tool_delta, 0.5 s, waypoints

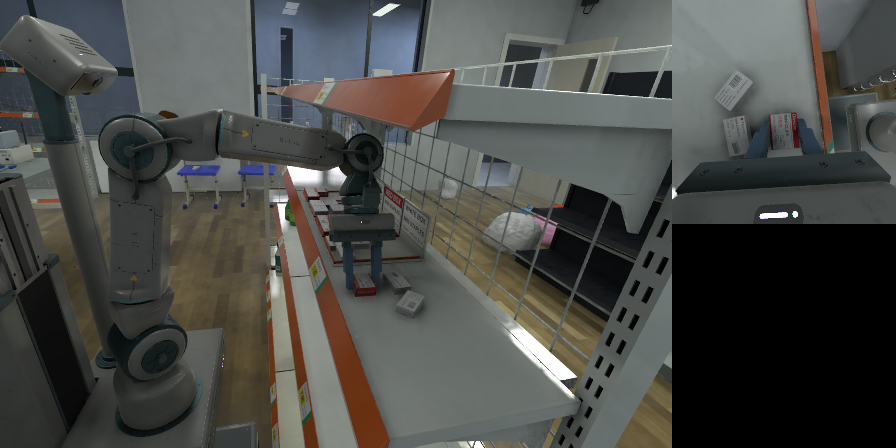R 65 309 491, 7 92 -38, -98 0 -19, 37. Base. Camera 1280, 2 38 93, 100 -5 0

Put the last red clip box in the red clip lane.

R501500484502499498492 B500500500
